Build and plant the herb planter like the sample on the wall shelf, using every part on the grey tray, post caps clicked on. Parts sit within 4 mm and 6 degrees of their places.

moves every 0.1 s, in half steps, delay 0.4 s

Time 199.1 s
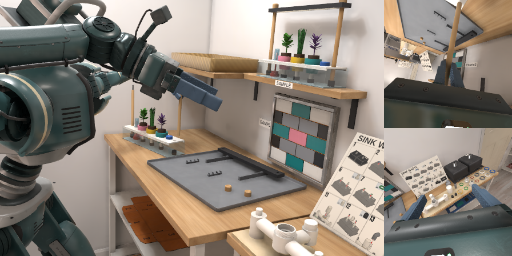C514 R514525403592540500500500400110e403514359 L494566650564562455558500582013e410550622

hold
L489504480
L480508465e460526493
L479508469e464522493
L490508482
L495510491
L499510498
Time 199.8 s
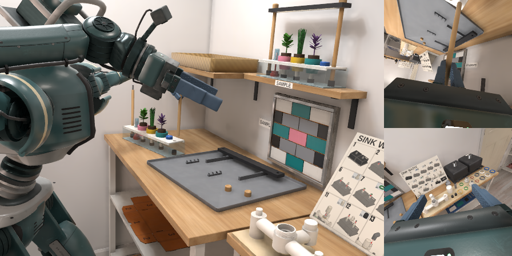C514 R514525403592540500500500400110e403514359 L494566648564562455558500582013e408551622

L500512500
L500514500
L498510501
hold
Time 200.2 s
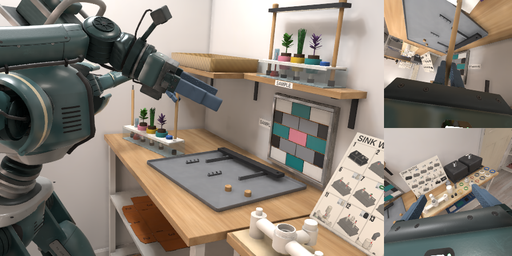C514 R514526403592540500500500400110e403514359 L491568644564562455558500582013e402554620

hold
hold
L500512500
L500524500
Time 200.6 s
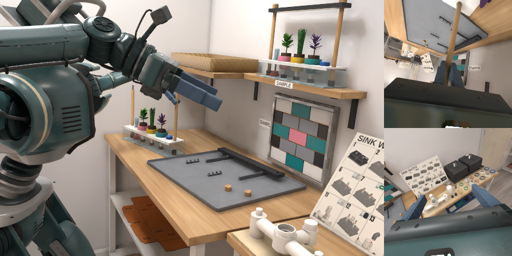C514 R514525403592540500500500400110e403514359 L491570644564562455558500582013e401555620

L500536500
L500546500
L500550500
L501548502
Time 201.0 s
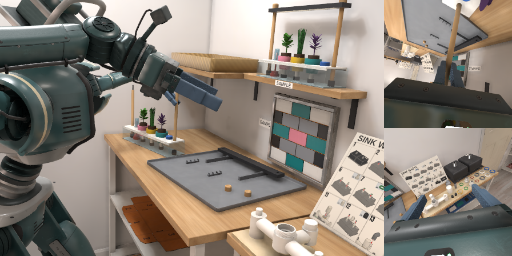C514 R514525403592540500500500400110e403514359 L491573644564562455558500582013e401555620

L500532500
L500516500
hold
L500502500
